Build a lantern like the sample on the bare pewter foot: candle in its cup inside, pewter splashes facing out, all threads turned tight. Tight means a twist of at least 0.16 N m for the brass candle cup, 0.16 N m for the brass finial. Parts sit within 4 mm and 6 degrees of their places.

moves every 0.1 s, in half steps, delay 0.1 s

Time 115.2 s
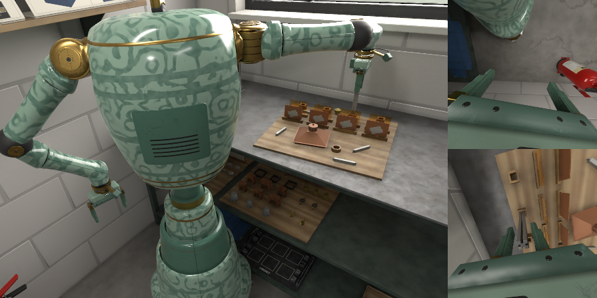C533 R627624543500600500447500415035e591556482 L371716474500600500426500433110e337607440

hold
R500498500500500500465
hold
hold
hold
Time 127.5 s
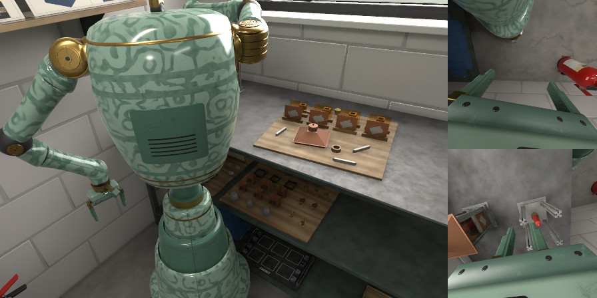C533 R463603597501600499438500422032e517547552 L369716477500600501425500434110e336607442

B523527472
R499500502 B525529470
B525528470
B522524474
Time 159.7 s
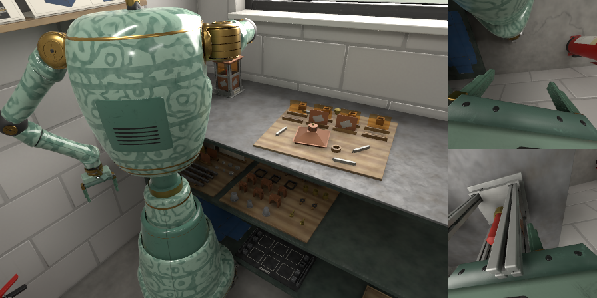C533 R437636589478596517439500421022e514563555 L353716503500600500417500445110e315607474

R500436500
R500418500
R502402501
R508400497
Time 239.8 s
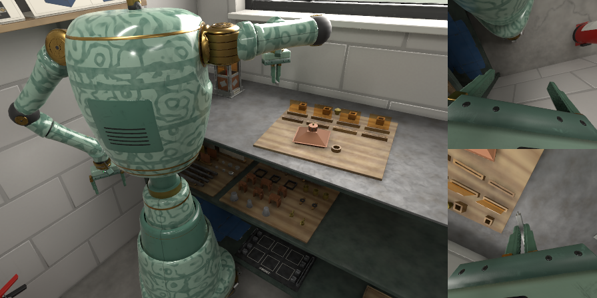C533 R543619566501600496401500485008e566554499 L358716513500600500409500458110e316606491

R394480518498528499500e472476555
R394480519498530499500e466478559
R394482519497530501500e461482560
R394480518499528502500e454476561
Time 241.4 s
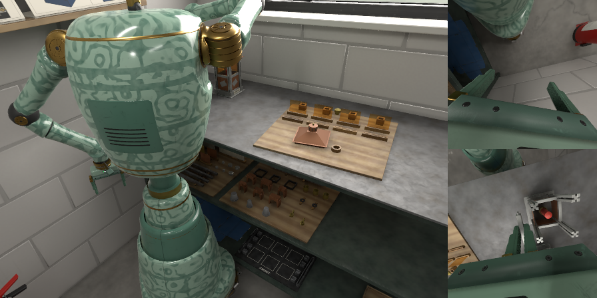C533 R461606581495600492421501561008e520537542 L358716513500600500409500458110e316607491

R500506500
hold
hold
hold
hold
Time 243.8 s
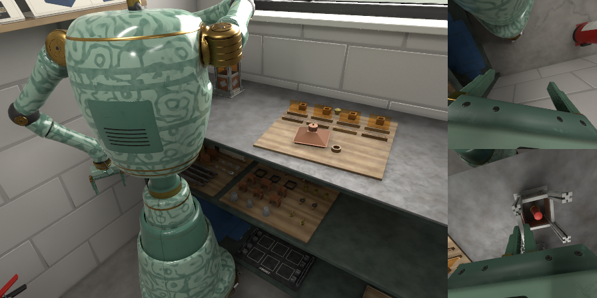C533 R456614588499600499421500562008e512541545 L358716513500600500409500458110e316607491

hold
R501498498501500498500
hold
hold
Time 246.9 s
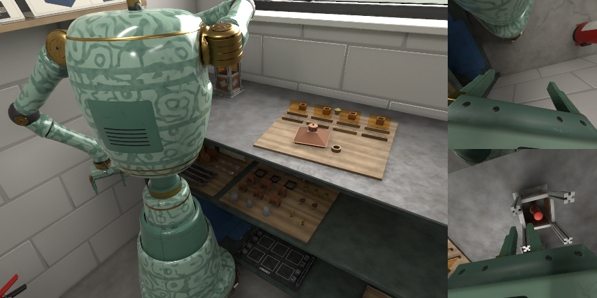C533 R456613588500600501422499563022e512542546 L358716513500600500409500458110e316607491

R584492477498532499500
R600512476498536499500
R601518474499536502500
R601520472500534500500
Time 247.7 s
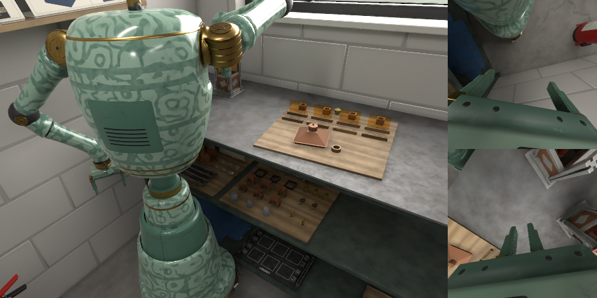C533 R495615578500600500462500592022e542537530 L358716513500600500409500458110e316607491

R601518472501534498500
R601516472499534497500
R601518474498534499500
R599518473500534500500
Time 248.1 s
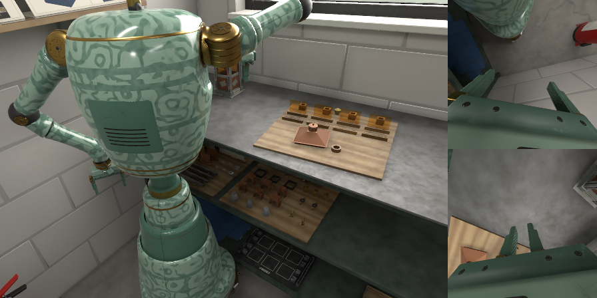C533 R517619572500600500487500599022e554539517 L358716513500600500409500458110e316607491

R599518473500536500500
R601518472498536499500
R601518474499534497500
R601518474501534498500e529524447
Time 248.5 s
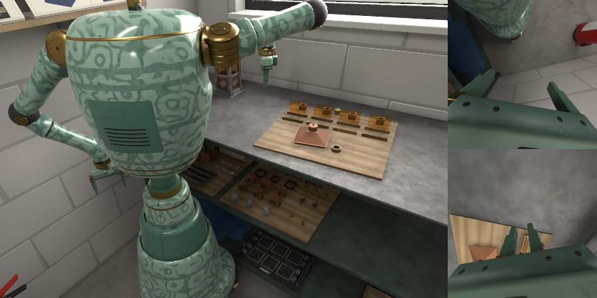C533 R539623566499600500513500599022e563543504 L358716513500600500409500458110e316607491

R601518472501534498500e521526450
R600518471498534499500
R594518475500534500500
R579520479501530498500
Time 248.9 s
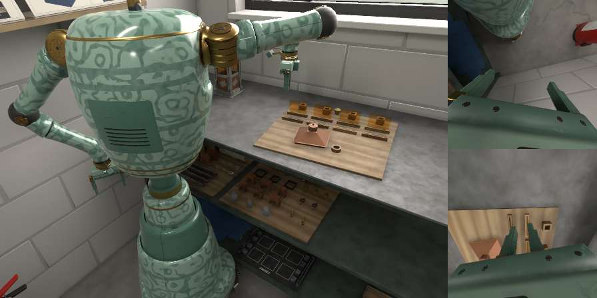C533 R561627560499600500539501592022e568548493 L358716513500600500409500458110e316606491

R559522484501524498500
R532528492501516498500e502520496
R508528497
R500516500500502500500
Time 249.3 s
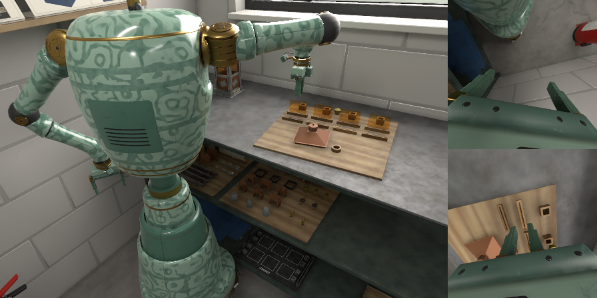C533 R571633557500600500553500585022e569551490 L358716513500600500409500458110e316606491

hold
hold
hold
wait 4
R499518497500500500503
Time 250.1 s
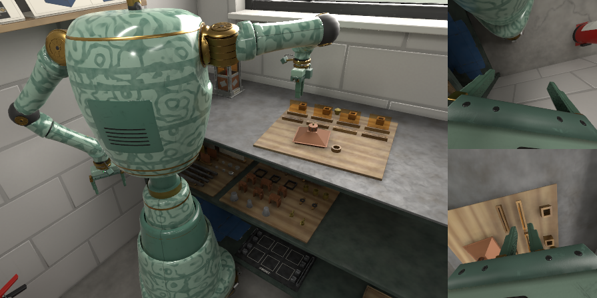C533 R571634557500600500553500585022e569552490 L358716513500600500409500458110e316606491

R499538497
R500544500
R500538500
R499522497
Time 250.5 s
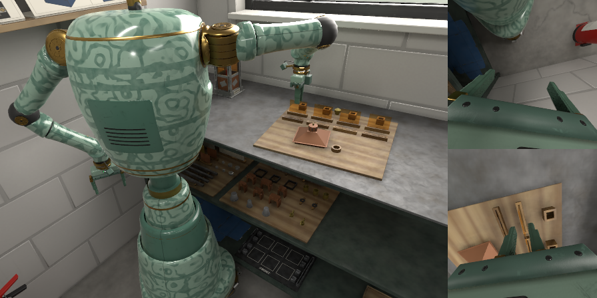C533 R571642557500600500553500585025e569554492 L358716513500600500409500458110e316606491

hold
hold
hold
hold
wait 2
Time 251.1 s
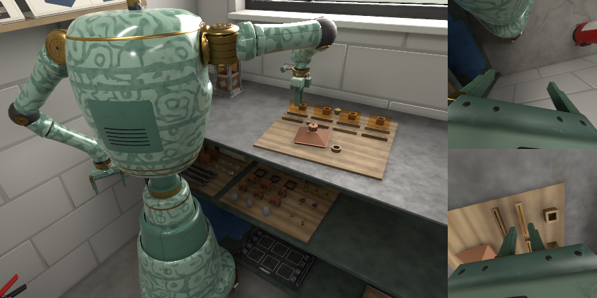C533 R571643557500600500553500585025e569555493 L358716513500600500409500458110e316606491

R499498502
hold
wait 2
R501500498500500500475
hold
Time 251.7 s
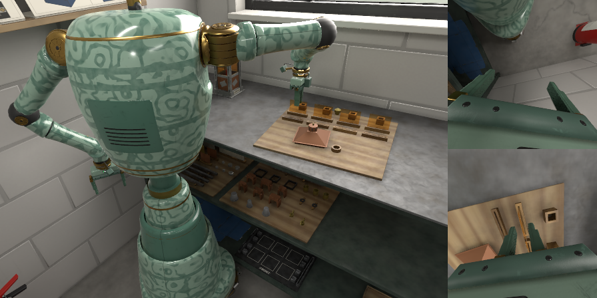C533 R571643557500600500553500585025e569555493 L358716513500600500409500458110e316606491

hold
hold
R498490499
R498474499
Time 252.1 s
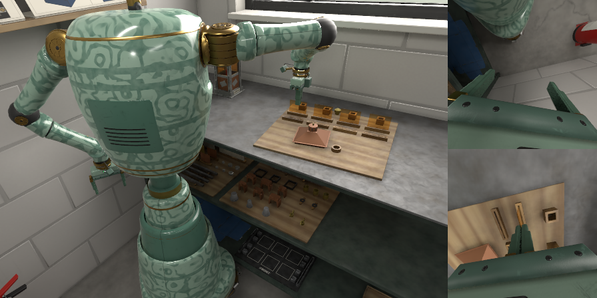C533 R571643557500600500553500585001e569555493 L358716513500600500409500458110e316606491

R500458500500496500500
R500442500500490500500
R497426501500484500500
R495412502499478502500
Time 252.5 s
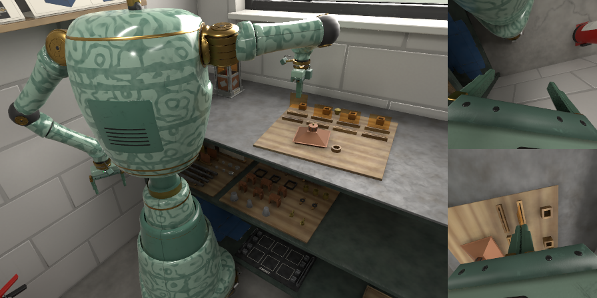C533 R571633557500600500548500588001e569553490 L358716513500600500409500458110e316606491

R480406507499472502500
R453412513499468502500
R430428522499466502500
R412448527499466502500e488472534
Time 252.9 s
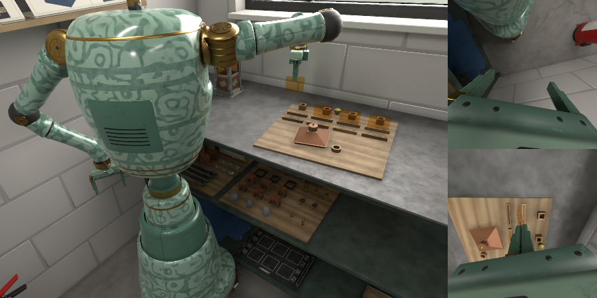C533 R564614559499600501529500596001e570548487 L358716513500600500409500458110e316606491

R400464529499468502500e484470541
R398476530498470504500e480476550
R396482529498472504500e476478555
R395482531501472503500
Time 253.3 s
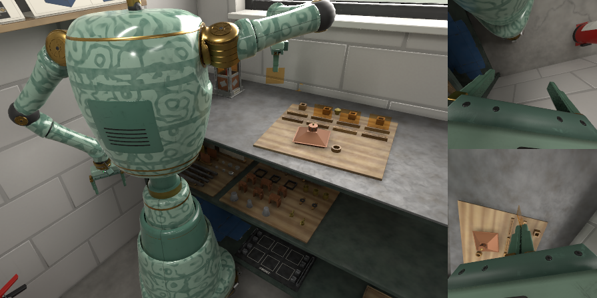C533 R543607566497600500505501600001e567543496 L358716513500600500409500458110e316607491

R395482531501472503500
R396484529501472503500
R396486529501472503500
R398484530498472504500
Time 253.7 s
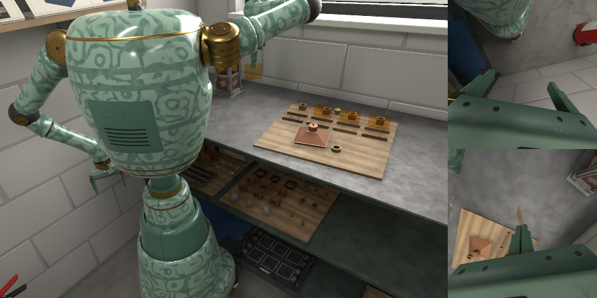C533 R520603572497600499484500599001e560538509 L358716513500600500409500458110e316607491

R397484532498472504500
R398484530501472503500
R397484527501474503500
R397484527499474502500
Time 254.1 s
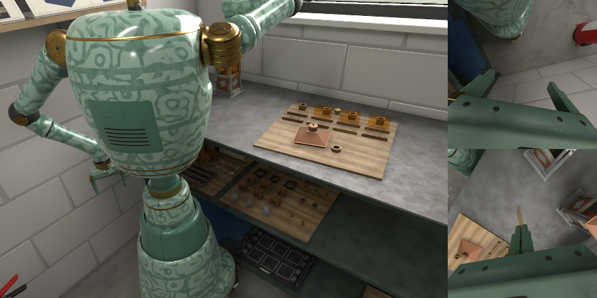C533 R498600579495600498464500593001e548535523 L358716513500600500409500458110e316607491

R398484530499472502500
R398484530501472503500
R398484530501472503500
R398484530499472502500
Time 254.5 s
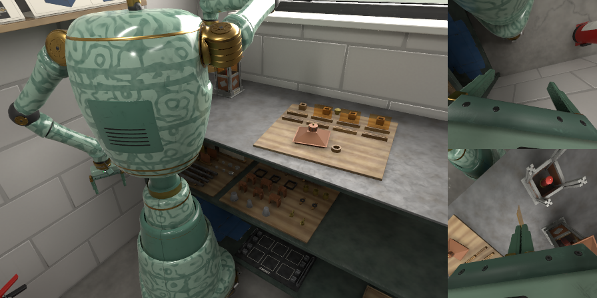C533 R476597586495600496445501584001e532534536 L358716513500600500409500458110e316607491

R398484530499472502500
R398484530501472503500
R403484528501474503500
R415486524499478502500
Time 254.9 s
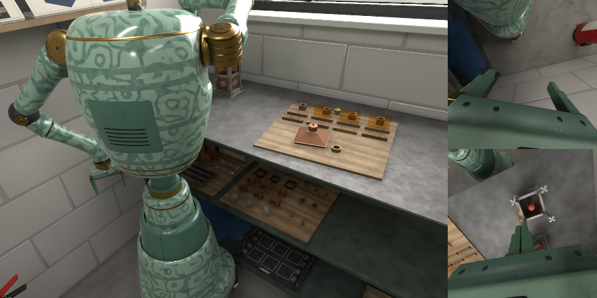C533 R453594592495600493429501570001e511535544 L358716513500600500409500458110e316607491

R438498517499482502500
R467514510502488501500
R491518505
R501510503
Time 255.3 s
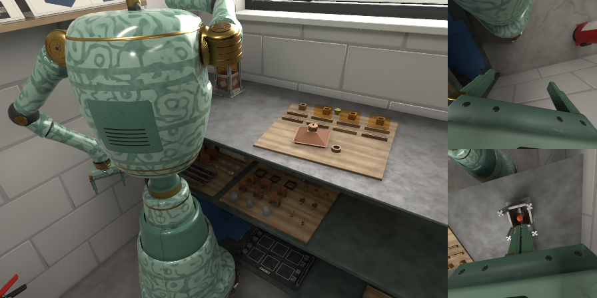C533 R442594595495600492421501561001e495538547 L358716513500600500409500458110e316607491

hold
hold
hold
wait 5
R494496515
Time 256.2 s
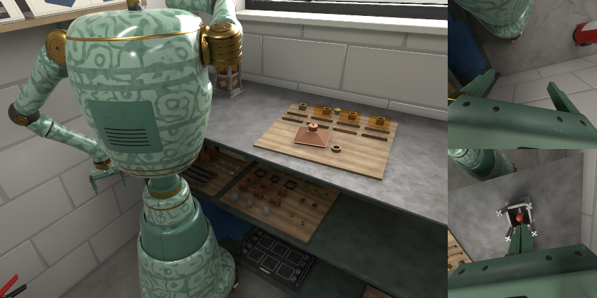C533 R442595596495600493421500562001e495539547 L358716513500600500409500458110e316607491

R487494531499500502500
R484500532
R488508523e457528503
R495512511500500500500
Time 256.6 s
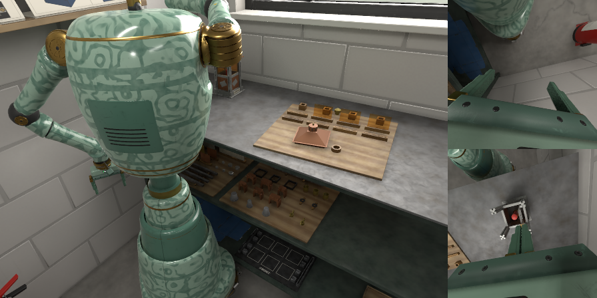C533 R440595601494600492421500562001e487542547 L358716513500600500409500458110e316607491

R500514504
R501508503
R501504503
R500504500506500496500
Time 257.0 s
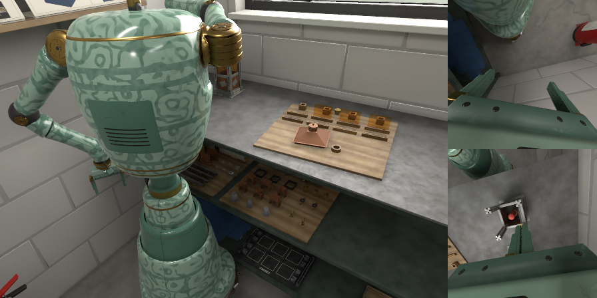C533 R439598603494599492421500562001e484545547 L358716513500600500409500458110e316607491

R498508495509500493500
R497508492509500493500
R497508492509500495500
hold
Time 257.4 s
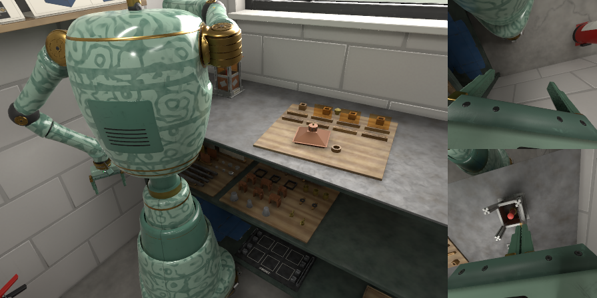C533 R439599602498600497421500562001e486545548 L358716513500600500409500458110e316607491

hold
hold
R498512499
R498528499
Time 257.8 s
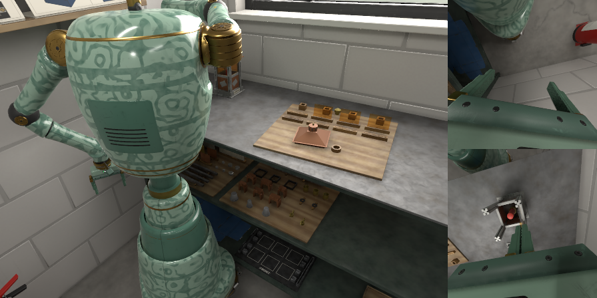C533 R439600601499600499421500562001e488544548 L358716513500600500409500458110e316607491

R501542498
R503550499501500498500
R500550500
R500544500
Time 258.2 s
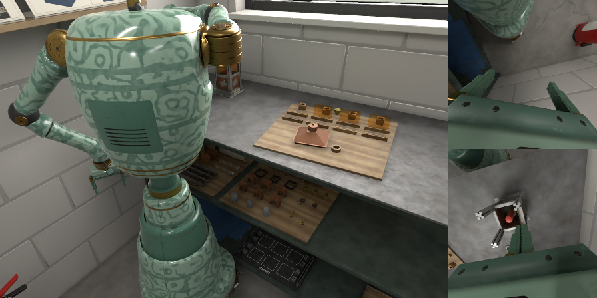C533 R439608601499600499421500561001e488549548 L358716513500600500409500458110e316607491

R501534498
R501524498
R500510500
hold
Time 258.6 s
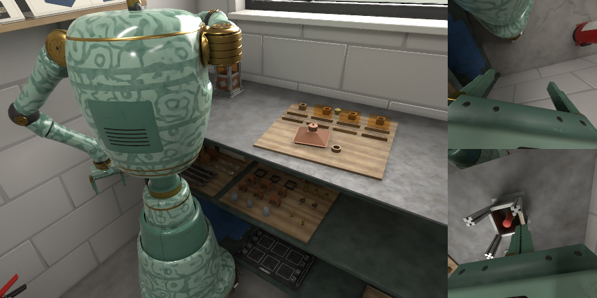C533 R439616602500600499421500562001e487554548 L358716513500600500409500458110e316607491

hold
R501502498498500499523
hold
hold
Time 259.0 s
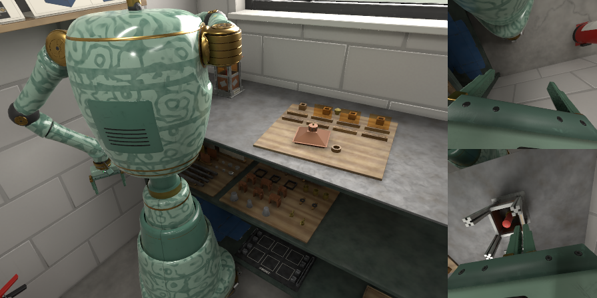C533 R439616602500600499421500562021e487554548 L358716513500600500409500458110e316607491

hold
R500496500
R500480500
R503462499502498501500
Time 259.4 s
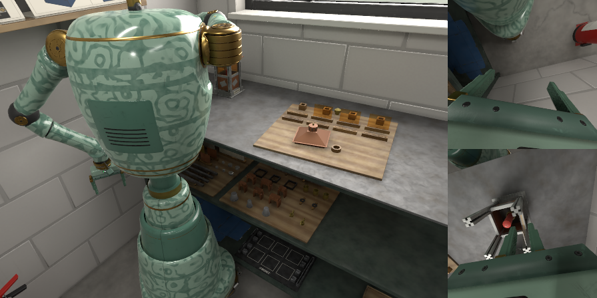C533 R439616601500600499421501562024e487554548 L358716513500600500409500458110e316607491

R518452493502492501500
R542456483501482498500
R572478474501476498500e592472494
R596500465503472499500
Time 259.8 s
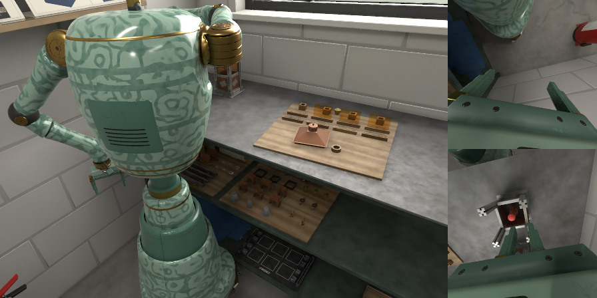C533 R443608600500600500417500556024e494548548 L358716513500600500409500458110e316607491

R606510461503470499500
R607510459501470498500
R606510461501470498500
R606512461501470498500
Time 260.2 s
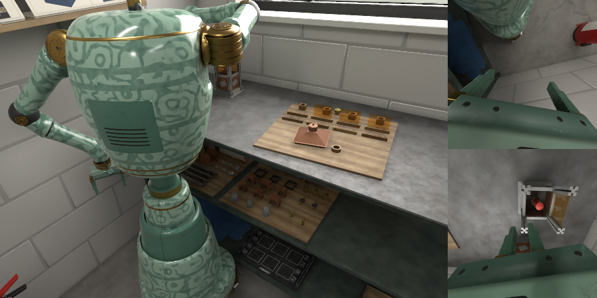C533 R464608592501600503407499537024e519546544 L358716513500600500409500458110e316607491

R607512459501470498500
R609512460503470499500
R607512459503470499500
R607512459501470498500
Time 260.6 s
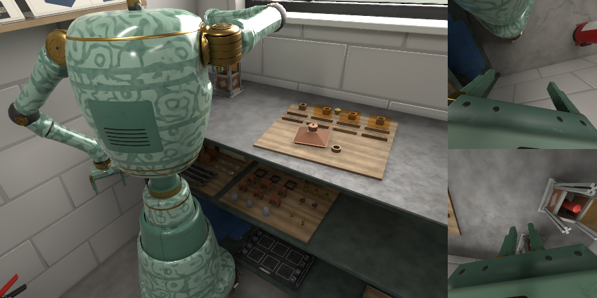C533 R487611584500600506401499515024e541550533 L358716513500600500409500458110e316607491

R606510461501470498500
R606510461503470499500
R609512460503470499500
R605512458502470501500
